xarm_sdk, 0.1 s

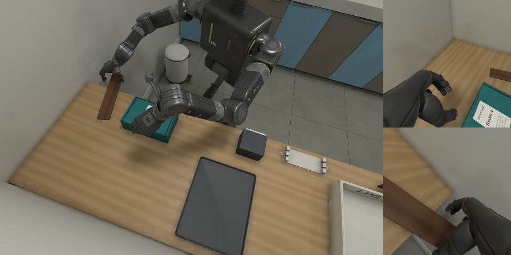R 508 -380 879, 0 0 -100, 67 -74 0, 87, tips 15 -4 124, 24 97 126, 6 97 125, -10 40 66, -21 39 60. L 615 93 1117, -22 -38 -90, -97 14 18, 36, tips 15 -21 125, 23 -73 125, 6 -72 125, -10 -40 66, -21 -39 60. Base. Camera 790 457 1772, -38 -30 -87, -71 70 7
right.set_servo_cartesian([507.7, -380.4, 879.5, 179.9, -0.2, 42.2])
right.set_gripper_position(766)
right.move_thumb(14.7, -4.2, 124.3)
right.move_index(23.7, 97.3, 125.6)
right.move_middle(6.3, 97.4, 125.3)
right.move_ring(-9.8, 40.3, 66.4)
right.move_little(-21.0, 38.9, 59.6)
left.set_servo_cartesian([615.3, 93.5, 1117.1, 169.0, -23.4, -93.6])
left.set_gripper_position(321)
left.move_thumb(14.7, -21.2, 124.6)
left.move_index(23.3, -72.6, 125.3)
left.move_middle(6.4, -72.3, 125.0)
left.move_ring(-9.9, -39.8, 65.8)
left.move_little(-21.3, -39.3, 59.6)
base.move(0.0, 0.0, 0.0)

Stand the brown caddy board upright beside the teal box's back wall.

right.set_servo_cartesian([508.1, -381.0, 879.3, 180.0, -0.1, 41.8])
right.set_gripper_position(767)
right.move_thumb(14.8, -4.1, 124.3)
right.move_index(23.7, 97.5, 125.5)
right.move_middle(6.2, 97.6, 125.3)
right.move_ring(-9.8, 40.4, 66.4)
right.move_little(-20.7, 38.8, 59.6)
left.set_servo_cartesian([614.8, 93.2, 1117.3, 169.0, -23.5, -93.6])
left.set_gripper_position(318)
left.move_thumb(14.8, -21.0, 124.6)
left.move_middle(6.4, -71.6, 124.9)
left.move_little(-21.1, -39.3, 59.7)
base.move(0.0, -0.1, 0.0)
